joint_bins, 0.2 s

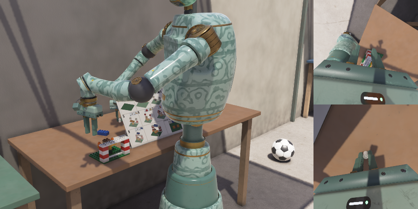R joints 35 68 -78 81 88 -54 -56, 320 -485 47, -1 1 -100, 100 -6 -1, 14. L joints 60 20 -71 79 94 -111 -48, 487 107 200, 0 1 -100, 67 -74 -1, 34. Torso joints 457. Base. Camera 461 1433 692, -19 -94 -28, -98 20 -1

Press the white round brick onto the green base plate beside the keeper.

128 128 128 129 128 128 128 19 128 128 128 129 128 128 129 79 128 141 137 137
